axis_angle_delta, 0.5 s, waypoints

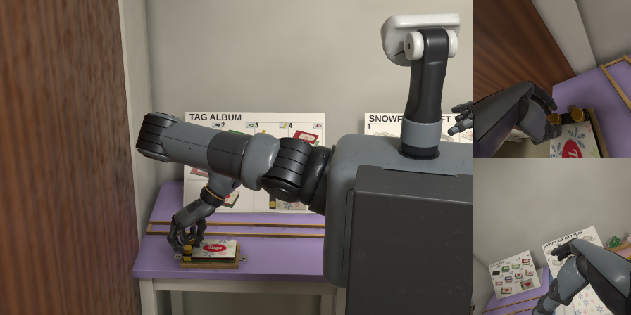R 490 -92 1212, 12 85 -50, 99 -15 -1, 96, tips 17 -13 122, 29 106 123, 6 107 125, -18 107 121. L 391 534 857, 0 1 -100, 55 -84 -1, 28, tips 16 -26 123, 26 -69 125, 6 -70 125, -14 -43 58. Base. Camera -1015 39 1787, 88 23 -42, 25 -97 -1

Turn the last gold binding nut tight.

right position: 0.0 0.0 0.0; rotation: 0.75 -0.10 0.66 0.1
left position: -0.1 0.3 -0.2; rotation: 0.01 -0.02 1.00 63.2; gripper: 2.9; thumb: 0.0 0.1 0.0; index: 0.0 0.0 0.0; middle: 0.0 0.0 0.0; ring: 0.0 0.3 0.8
base: 0.0 0.0 0.0
